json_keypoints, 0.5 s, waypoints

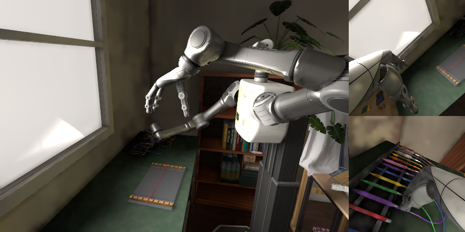R 656 -459 23, 25 -5 -97, -21 -98 0, 0, tips 18 43 123, 20 58 124, 7 49 69, -11 46 61. L 481 381 548, 0 0 -100, -94 34 0, 104, tips 9 10 133, 25 -112 135, 6 -113 135, -11 -113 131. Base. Camera 451 1007 718, 2 -96 -29, -100 -3 2
{"right": {"points": [626.3, -452.6, 139.0, 658.4, -449.0, 23.0, 654.3, -468.6, 23.0], "thumb": [18.4, 43.1, 122.5], "index": [19.7, 57.8, 123.6], "middle": [6.8, 48.5, 68.7], "ring": [-11.1, 46.0, 60.7]}, "left": {"points": [481.0, 380.6, 668.1, 423.0, 402.0, 548.2, 539.3, 360.0, 548.1], "thumb": [8.8, 10.0, 133.1], "index": [24.9, -112.4, 134.9], "middle": [6.5, -112.6, 135.3], "ring": [-11.3, -113.3, 131.3]}, "base": [0.0, 0.0, 0.000]}

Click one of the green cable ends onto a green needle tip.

{"right": {"points": [637.8, -453.8, 139.8, 670.3, -450.2, 23.9, 666.2, -469.8, 23.8], "thumb": [23.8, 73.1, 104.4], "index": [25.6, 31.2, 103.0], "middle": [6.6, 48.6, 68.6], "ring": [-10.6, 46.4, 61.4]}, "left": {"points": [482.5, 380.7, 667.6, 424.4, 402.3, 547.6, 540.7, 360.2, 547.5]}, "base": [-0.1, 0.0, 0.000]}
